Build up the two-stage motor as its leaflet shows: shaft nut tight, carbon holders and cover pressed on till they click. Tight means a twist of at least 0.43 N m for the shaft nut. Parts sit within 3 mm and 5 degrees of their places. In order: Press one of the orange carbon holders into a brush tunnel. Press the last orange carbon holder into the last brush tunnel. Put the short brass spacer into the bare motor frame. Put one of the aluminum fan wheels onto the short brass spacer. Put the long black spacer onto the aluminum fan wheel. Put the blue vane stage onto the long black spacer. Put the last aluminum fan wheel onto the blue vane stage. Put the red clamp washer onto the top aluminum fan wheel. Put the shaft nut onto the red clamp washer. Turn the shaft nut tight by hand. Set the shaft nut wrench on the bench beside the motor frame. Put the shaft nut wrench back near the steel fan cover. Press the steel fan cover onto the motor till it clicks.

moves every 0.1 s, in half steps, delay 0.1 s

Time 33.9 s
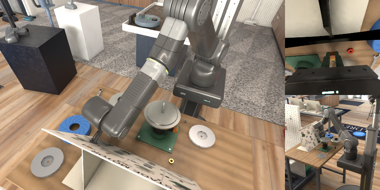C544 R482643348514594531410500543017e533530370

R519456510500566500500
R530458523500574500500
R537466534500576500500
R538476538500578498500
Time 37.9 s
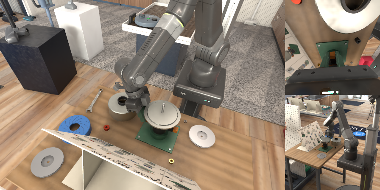C544 R510636362530594486542500591027e544506394

hold
R498500502
R483500508
R464498514
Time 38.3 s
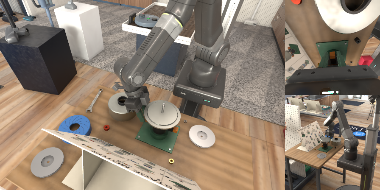C544 R509636362531594485542500591027e543507394

R446488499502508504500
R437476471503518506511
R446464434507526511500
R466456404509532513500
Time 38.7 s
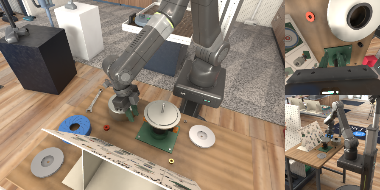C544 R497633359527595484550500587027e539509394

R495456389509534513500
R519462389509534513500
R545474396509534513500
R568486406509534511500
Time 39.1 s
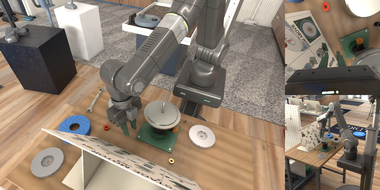C544 R497625335514598487570500572029e546509387

R588506429511534509500
R601524454511534509500
R607542481511534507500
R604550501511534507500
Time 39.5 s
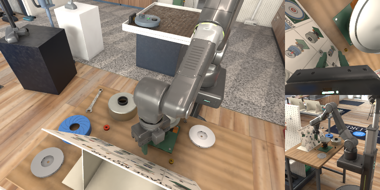C544 R516627321504600493585500552038e559508378

R585548511512528505500
R565536511508520503500
R541522508504512500500
R524510504
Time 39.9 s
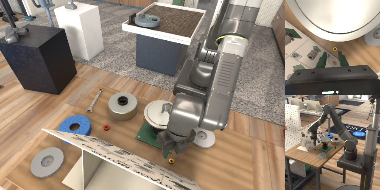C544 R533637323500600500594500535038e568509373

R510504503
hold
hold
hold
hold
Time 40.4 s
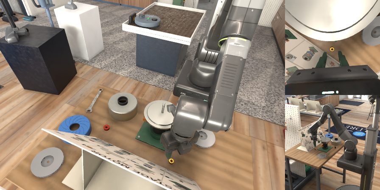C544 R535638323500600500594500535038e569509372

hold
hold
R498498502
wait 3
R500534500
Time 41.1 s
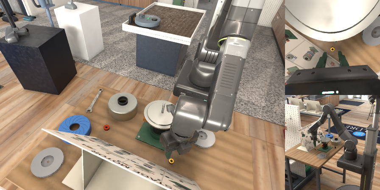C544 R534638323500600500594500535038e569509372

R500566498500500502500
R502564498
R502542500
R502522502
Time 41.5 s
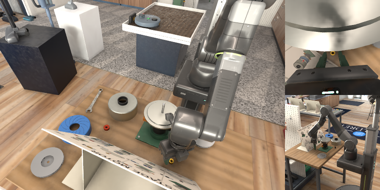C544 R535649322500600500594500534038e567515366

R500512502498500500462
R500504502
R500502502500500500500
hold
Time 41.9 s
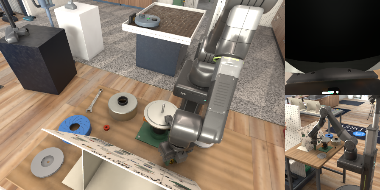C544 R534652322500600500594500534019e567517364

hold
hold
R502478502
R502454502
R502430502
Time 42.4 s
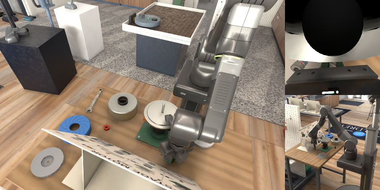C544 R535649322500600500594500534017e567516365

R500414502
R500398502
R499386506
R494386521
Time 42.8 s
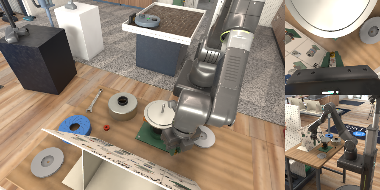C544 R535630323500600500594501535017e571506375

R488392543
R481404564
R478416580
R475428592
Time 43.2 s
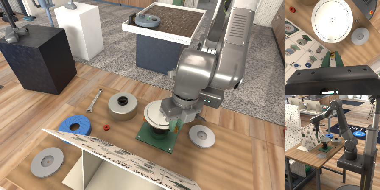C544 R531607333500600499594501535017e575496393

R474442596
R477472584
R481502566
R488518537
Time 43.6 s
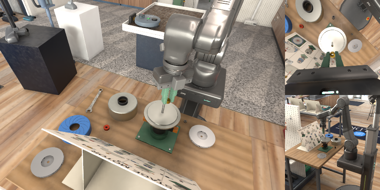C544 R526598352500600499594500535017e578490410

R497520514
R500514502
R502508500
hold
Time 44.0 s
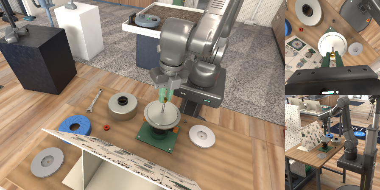C544 R525601355500600500594500535017e577490411

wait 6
R500502502
R502506502500500498500
R502510502
R500510500
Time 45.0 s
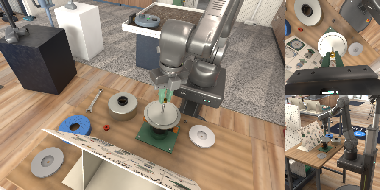C544 R525602355500600500594500535017e577490410

R500510500
R502508502
R502508502
R502510500
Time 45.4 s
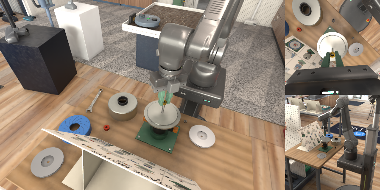C544 R525605355501600500594499535017e576491408

R500510500
R500506502
R502504502
hold
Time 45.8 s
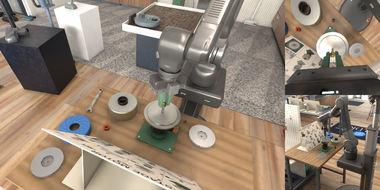C544 R525607355501600500594499535017e575491407

hold
hold
R500520502
R500542502
R502544502500500502500
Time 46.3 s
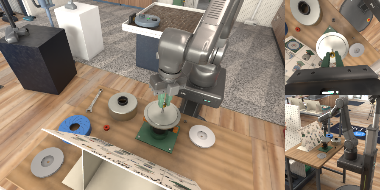C544 R525608355500600500594500535017e574491406

R502532502
R502520502
R500510502500500500512
hold
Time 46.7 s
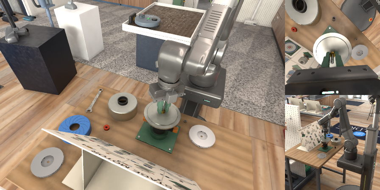C544 R525616355500600500594500535017e572493402

R502500502
hold
hold
hold
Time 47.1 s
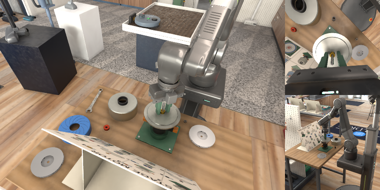C544 R525617355500600500594500534029e572493402

hold
R500500500
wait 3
R502476502
R502450502
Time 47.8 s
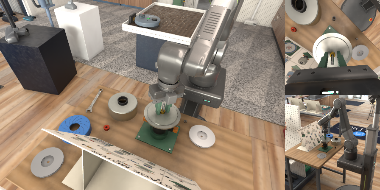C544 R525617355500600500594500534029e572493401

R502430502
R502426500500496500500
R500436498500474500500
R496452496500448500500
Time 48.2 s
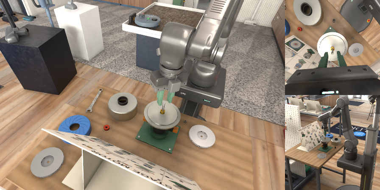C544 R525602355499600500593501538029e576490409

R495458489500430500500
R492454483500420500519
R490454481500416500500
R490456479500414500500
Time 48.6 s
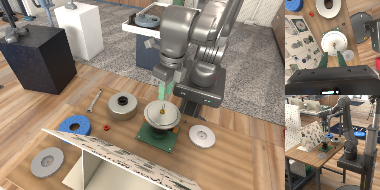C544 R524593352500600499560501580029e578489412

R488456479500414500500
R488458477500416500500
R487458475502416500500
R487458475502414500500
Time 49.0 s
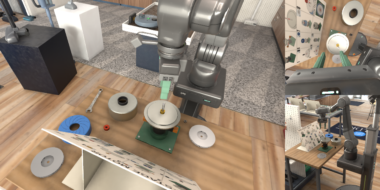C544 R521583347500600499501501600048e578489412

R487458475500414500500
R487458475500416500500
R487460473500416500500
R489460475500418500500
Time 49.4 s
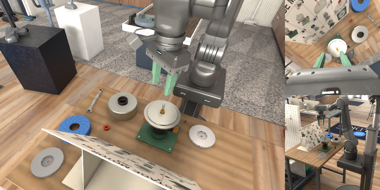C544 R518574341500600500441500581048e576490409

R490466479500430500500
R493474485500448500500
R495484491500466500500
R498490496500482500500
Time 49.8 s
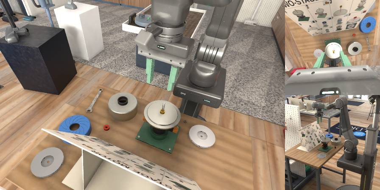C544 R516568336500600500411500546048e574491406

hold
R502498502500498500500
hold
hold
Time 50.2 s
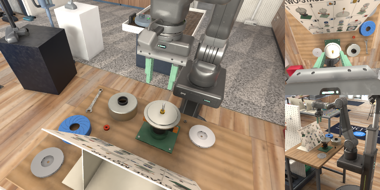C544 R515567336500600500409500540048e574492405

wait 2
B500497500
B499489500
B499478499
B498466498
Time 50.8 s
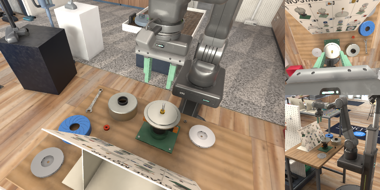C544 R513567337500600500409500541048e573492406

B498456498
B497448498
B497441498
B496437497
